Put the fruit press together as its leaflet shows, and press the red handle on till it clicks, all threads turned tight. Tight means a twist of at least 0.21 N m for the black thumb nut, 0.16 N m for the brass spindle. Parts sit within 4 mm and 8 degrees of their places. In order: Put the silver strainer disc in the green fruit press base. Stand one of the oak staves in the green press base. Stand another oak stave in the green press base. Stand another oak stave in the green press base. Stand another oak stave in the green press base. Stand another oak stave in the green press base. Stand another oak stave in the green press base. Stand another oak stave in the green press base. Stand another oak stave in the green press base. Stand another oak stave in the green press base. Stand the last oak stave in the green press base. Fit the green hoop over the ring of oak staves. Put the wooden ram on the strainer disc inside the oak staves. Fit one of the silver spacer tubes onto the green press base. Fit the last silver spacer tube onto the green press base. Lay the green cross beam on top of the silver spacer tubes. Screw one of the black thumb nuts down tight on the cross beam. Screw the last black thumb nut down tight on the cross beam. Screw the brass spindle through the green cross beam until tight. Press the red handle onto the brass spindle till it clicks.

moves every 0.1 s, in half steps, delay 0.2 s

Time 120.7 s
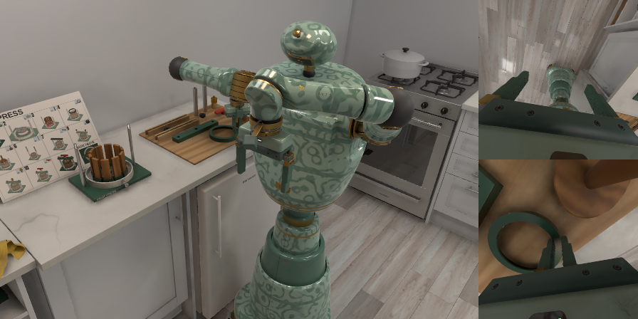C531 R502719675501600500595499531014e445634641 L520633446500600500420500560110e589592460

R483436483500504502500
R469424467500510502500
R452428452498514500500
R439440439498516500500
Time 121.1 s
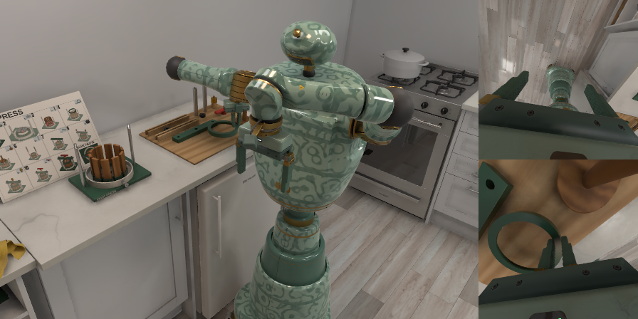C531 R499709673500600501596499529014e440630632 L520633446500600500420500560110e589592460

R433450433498518500500
R431454431498520502500
R431456431498520502500
R431456431498520502500
